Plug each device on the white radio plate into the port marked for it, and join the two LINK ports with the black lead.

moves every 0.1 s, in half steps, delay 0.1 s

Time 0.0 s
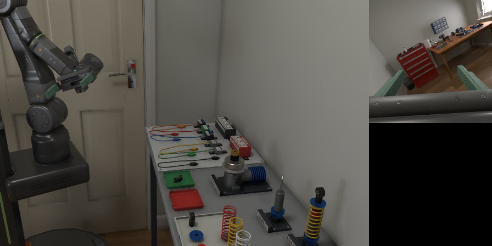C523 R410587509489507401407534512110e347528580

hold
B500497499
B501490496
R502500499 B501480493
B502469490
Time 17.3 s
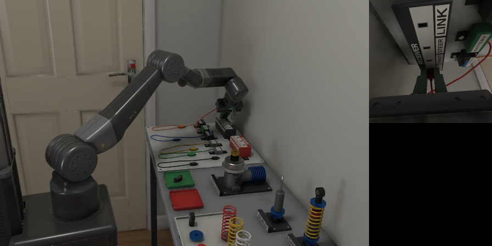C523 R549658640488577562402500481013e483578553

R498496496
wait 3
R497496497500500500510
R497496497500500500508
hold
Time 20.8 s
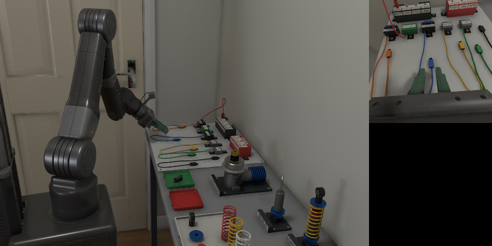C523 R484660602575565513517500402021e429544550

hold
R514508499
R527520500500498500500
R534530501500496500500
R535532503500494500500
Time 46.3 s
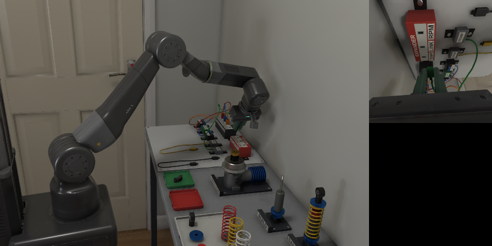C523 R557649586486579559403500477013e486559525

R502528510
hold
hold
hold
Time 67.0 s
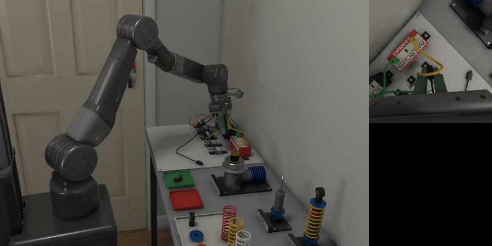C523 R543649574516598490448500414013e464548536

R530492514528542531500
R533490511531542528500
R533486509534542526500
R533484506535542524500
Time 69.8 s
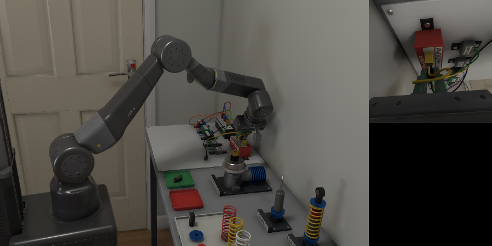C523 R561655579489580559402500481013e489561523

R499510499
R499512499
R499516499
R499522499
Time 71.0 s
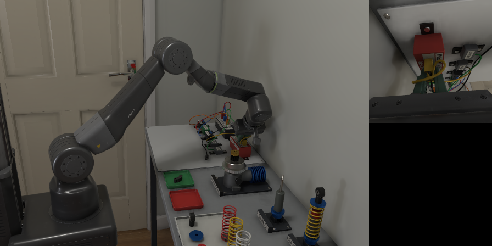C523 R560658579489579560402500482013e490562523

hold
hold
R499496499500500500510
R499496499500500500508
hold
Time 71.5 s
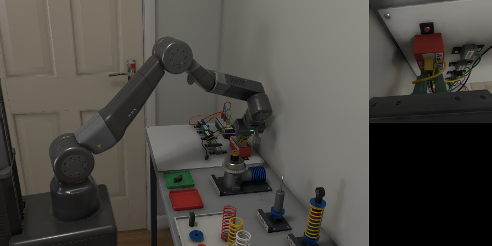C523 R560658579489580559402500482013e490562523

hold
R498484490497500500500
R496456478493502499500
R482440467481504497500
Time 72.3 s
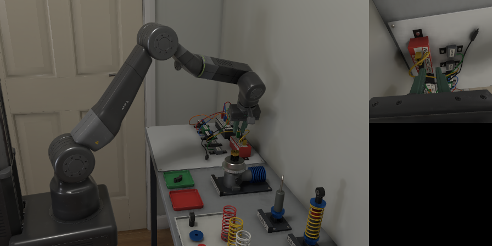C523 R552645570495594533401500486021e473548524

R438492478446508494500
R438498481446508497505
R440502485445510498500
R442512492445510498500
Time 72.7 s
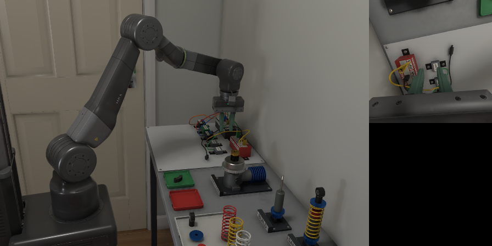C523 R540643566500600497400500493026e465546529

R443522502445508498500
R452534510445508498500
R462548514446510499500
R473554508453508500500
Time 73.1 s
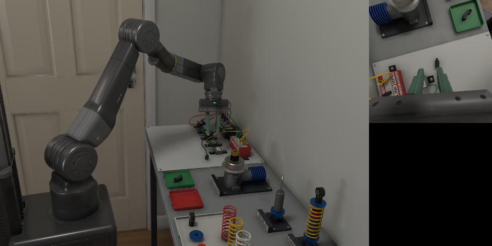C523 R528649567500588452400500501026e465557548

R486552498466506501500
R494536492480504501500
R497516494492502500500
R497502497
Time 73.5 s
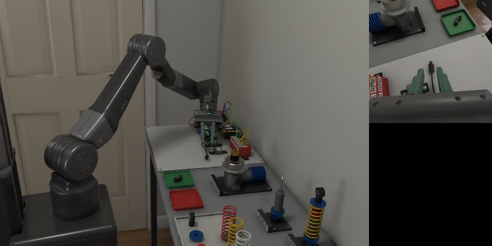C523 R525659568497574433400500505026e468566556

hold
hold
R498518490500498508496
R496536480501498514500
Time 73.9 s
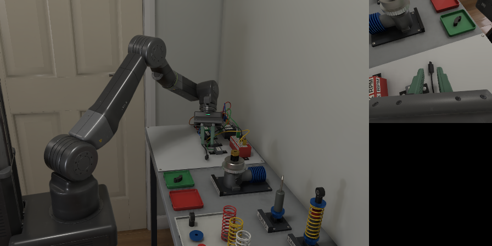C523 R525660568496574433400500505026e469567557

R499542477502498513500
R499538480502498510500
R497526486
R497514492
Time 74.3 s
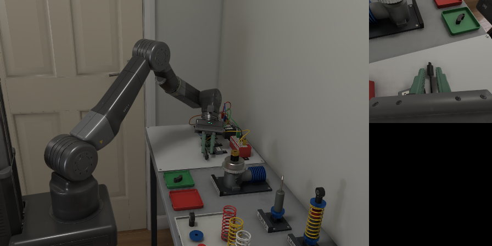C523 R525668564491574433400491503022e472570557

R498504496
hold
R500498497500500500478
hold
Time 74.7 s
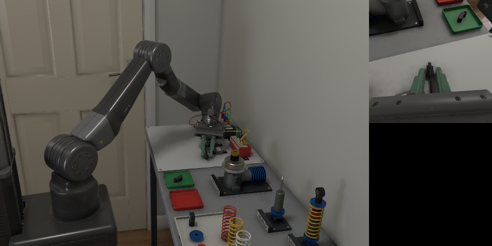C523 R525670563491574433401490503022e472571557

hold
R499498499
hold
hold
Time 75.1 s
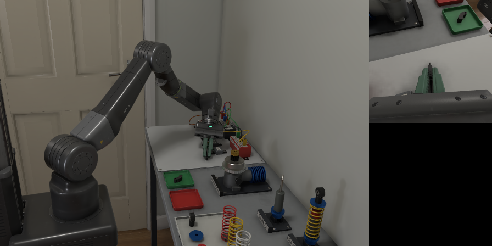C523 R525670563490574433401490503008e472571557

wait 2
R483468501501502499500
R466440507506506500500
R463436523520518496500
R469448539534534493500
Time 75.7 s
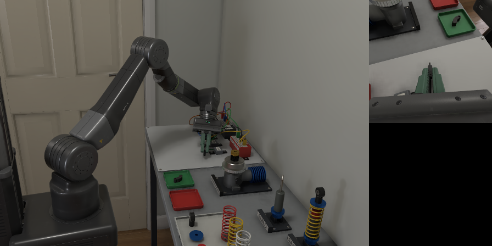C523 R520662565489576436401491507008e467563553

R472460551538542489500
R477470555539544484500
R481478556537542480500
R485482554537542477500
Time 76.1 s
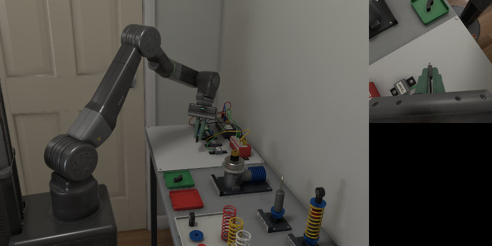C523 R515655575482591461405495532008e463555547

R490484556536540476500
R498484555536540473500
R508486553534538469500
R516488550534536469500
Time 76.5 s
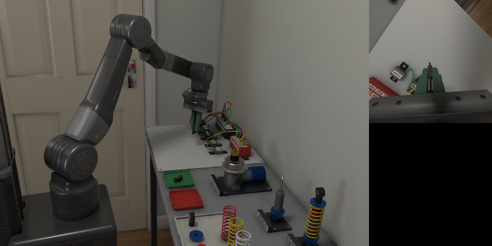C523 R513651589496600495422500562008e454545539

R524490541533536468500
R533490535531536463500
R538492530530536462500
R541492524525534461500
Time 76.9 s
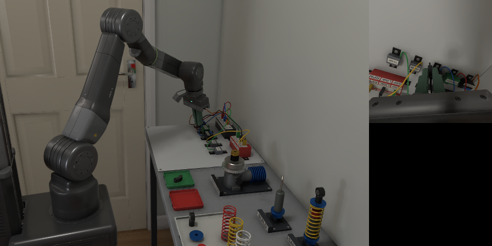C523 R520649599524596517442500581008e449542537

R542494522521530462500
R542496525517526467500
R552498529514526470500
R564498534513524468500
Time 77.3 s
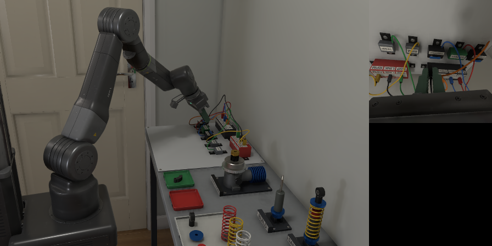C523 R528648604549585522460500592008e449543539

R587504539510524468500
R602510540510522471500
R585524529506514481500
R554534515
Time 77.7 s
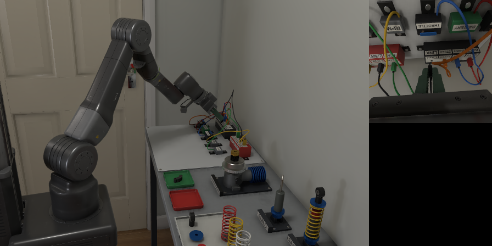C523 R548650614571569517478499598008e461556550

R526522505
hold
hold
R500498497
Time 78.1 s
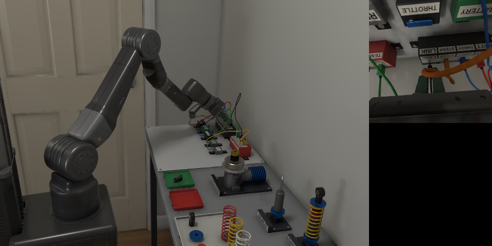C523 R553654615572567516479499598008e463559552

hold
hold
hold
hold
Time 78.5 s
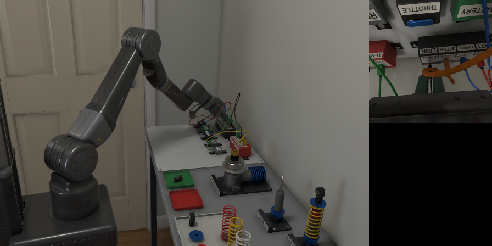C523 R553655615572568516479499598008e464559552

R499500499
R499504499
R500506497
R498508496
R497512497
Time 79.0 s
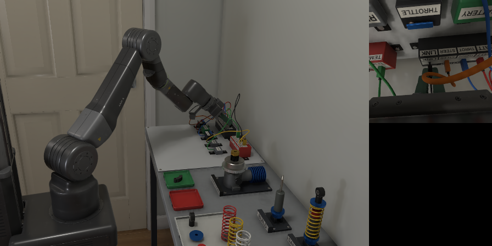C523 R553656615572567516479499598008e464560552

R499522499500500500500
R499530499
R500540497
hold
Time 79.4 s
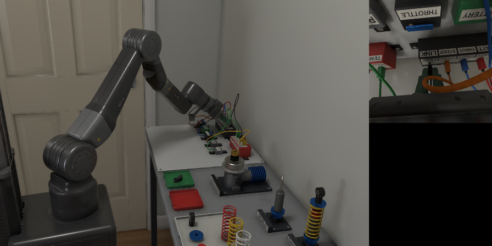C523 R553656615575565517479499598008e465560553

hold
R500528497
R500518497
R500512497
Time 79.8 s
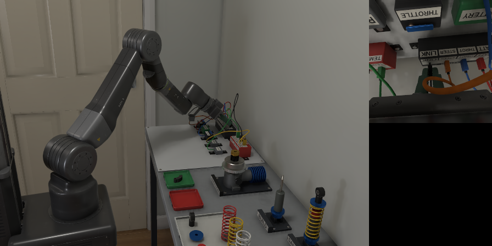C523 R553656615574565517479499598008e465560553

R499510499
R499508499
hold
hold
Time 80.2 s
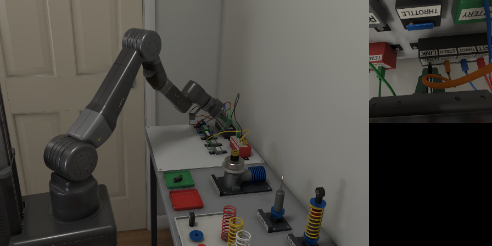C523 R553656615573566516479499598008e464560553

R497500497
R496494499
R494492497
R497492497
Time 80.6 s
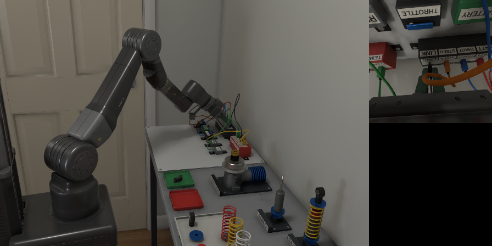C523 R553655615572567516479499598008e464560552

hold
R500498497
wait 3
R497498497
hold
hold
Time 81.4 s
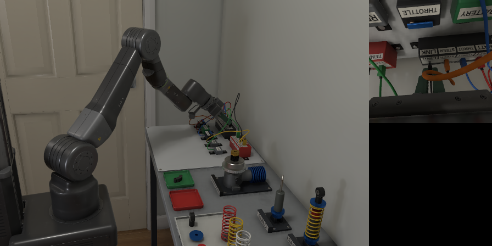C523 R553655615572567516479499598008e463559552

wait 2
R500500497
R500504497
R500508497
R498512496
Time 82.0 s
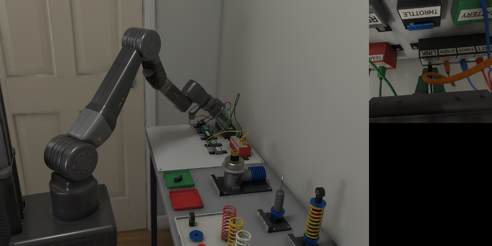C523 R553656615572567516479499598008e464559552

R498518496
R498526496
R498532496
R498530496
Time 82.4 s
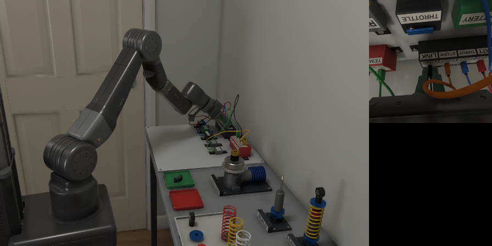C523 R553658615574566517479499598008e465560553

R498524496
R498512496
R498502496
R498496496
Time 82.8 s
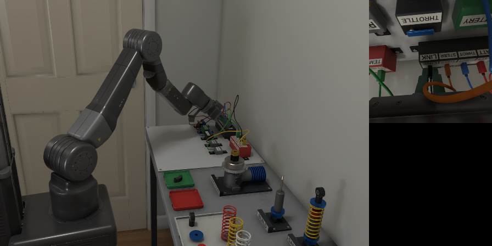C523 R553658615573566517479499598008e465560553

R498494496
hold
R498492496
hold
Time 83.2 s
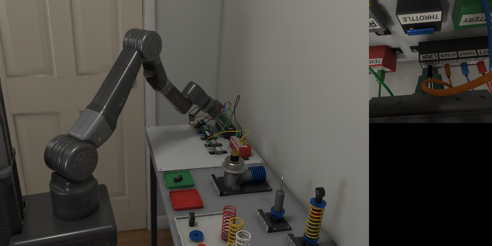C523 R553657615572567516479499598008e464560553

hold
R497496497
hold
hold
hold
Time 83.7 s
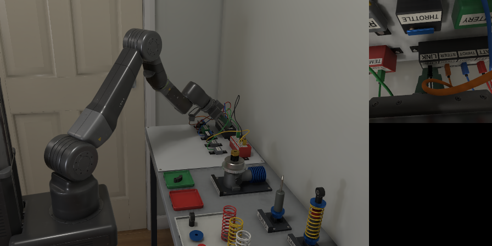C523 R553657615572567516479499598008e464560553

R499498499
hold
hold
hold
R500498497500500500513
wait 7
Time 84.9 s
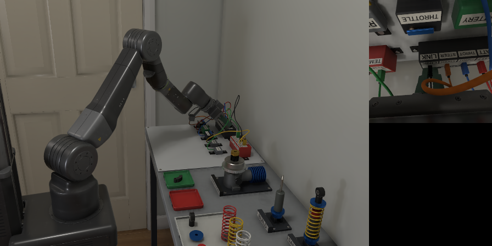C523 R553657615572567516479499598011e464560553

R490492496
R466468490
R438446481501500499505
R417440472
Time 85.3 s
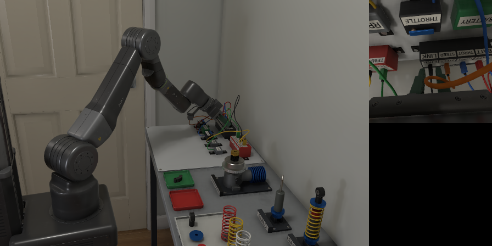C523 R548653614572567516479499598026e459554549

R404444466500500500531
R399450462
R396454459499500501523
R395458458
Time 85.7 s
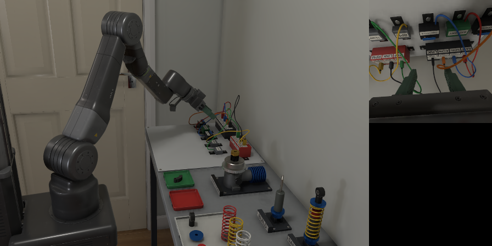C523 R530643608573567517479499598057e448544542

R398462457500502500500
R414470464
R435478473
R467488486
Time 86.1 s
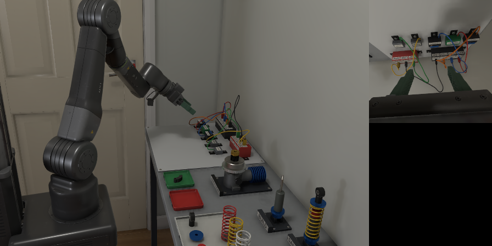C523 R508634599573567516479499598070e434535530

R491496495
hold
hold
hold
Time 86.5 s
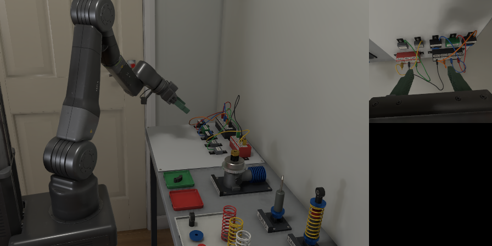C523 R504633598573567516479499598070e431533528

hold
hold
hold
hold
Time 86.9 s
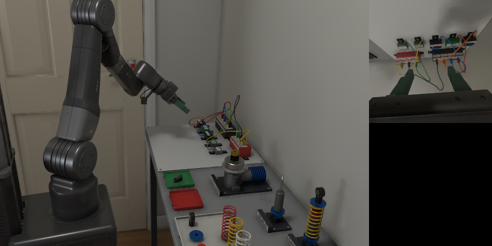C523 R504633598573567516479499598070e431533528

hold
hold
hold
hold
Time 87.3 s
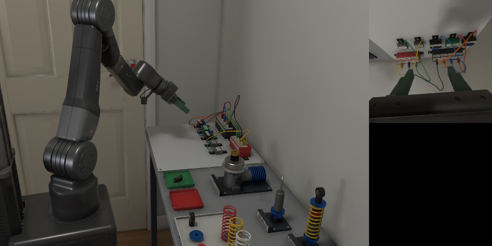C523 R504633598573567516479499598070e431533528

done
